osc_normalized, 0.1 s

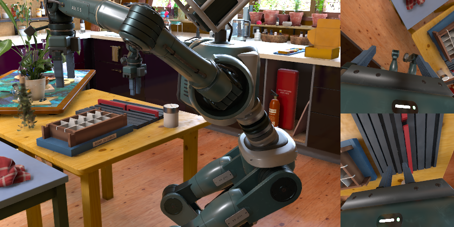R 350 -457 129, 0 0 -100, -57 -82 0, 28. L 482 196 330, 0 0 -100, 0 -100 0, 110. Base. Camera 184 1298 564, 0 -96 -29, -100 0 0

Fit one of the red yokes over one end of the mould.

[-0.031, -0.055, -0.028, 0.000, 0.000, 0.000, 0.49, 0.000, 0.000, 0.000, 0.000, 0.000, 0.000, -1.00, 0.000, 0.000, 0.000]
